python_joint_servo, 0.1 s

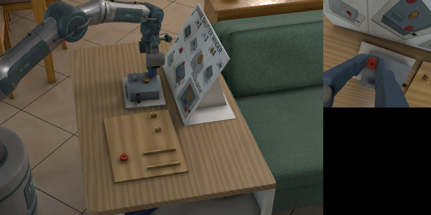R joints -38 64 50 0 66 -144, 620 454 69, 0 -1 -100, 3 -100 1, 25. Torso joints 244. Base. Camera 442 -1268 1239, 10 78 -61, 99 -13 -2
arm.servo_j([-0.659, 1.110, 0.877, -0.008, 1.151, -2.511])
arm.gripper.move(0.025)
torso.move(0.244)
base.move(0.000, 0.000, 0.000)

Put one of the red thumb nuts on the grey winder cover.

arm.servo_j([-0.665, 1.098, 0.903, -0.007, 1.141, -1.981])
arm.gripper.move(0.000)
